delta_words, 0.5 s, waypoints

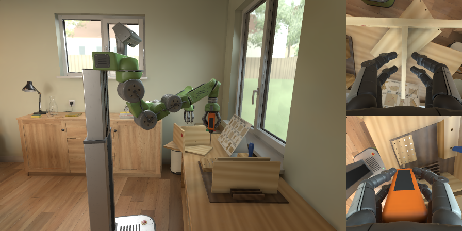R 249 320 1244, 0 100 -1, 97 -1 -26, 32, tips 19 -24 145, 18 24 146, -18 26 146, -18 -25 146. L 136 392 1655, 0 100 0, -26 0 97, 30, tips 18 23 146, 18 -23 147, -18 -23 147, -18 23 147. Base. Camera 1362, 0 20 98, 100 -1 0

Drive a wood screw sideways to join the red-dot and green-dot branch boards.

R right 12 down 25 away 8 tipaway 0 close 15t499535482i502450468m502448467r502550467 L left 1 down 13 near 3 open 1t500500500i500500500m500500500r500500499 B500500500
